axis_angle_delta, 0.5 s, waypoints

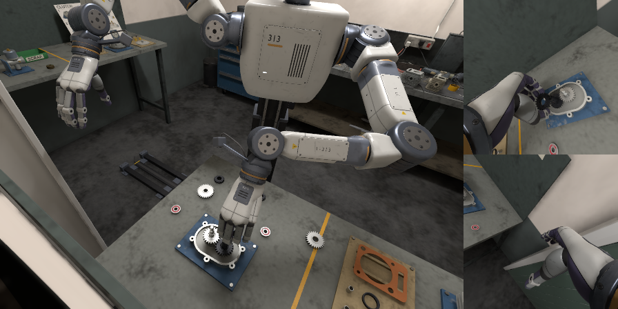R 390 -490 270, 0 0 -100, 100 0 0, 96, tips 15 -12 123, 21 106 124, 4 106 125, -13 107 122, -28 104 102. L 554 -73 119, -1 1 -100, -96 27 1, 36, tips 15 -22 124, 21 -73 126, 4 -72 125, -12 -66 122, -28 -67 109. Base. Camera 843 -54 607, -74 -9 -66, -18 98 7

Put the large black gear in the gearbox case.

right position: 0.0 0.1 0.0; rotation: 0.72 -0.63 0.28 0.1
left position: 1.0 -1.2 -0.6; rotation: -0.34 -0.76 -0.56 0.8; gripper: 2.1; thumb: 0.1 -1.3 -0.3; index: -0.1 0.8 -0.2; middle: 0.0 0.5 -0.1; little: 0.0 0.0 0.0
base: 0.0 0.0 -0.1
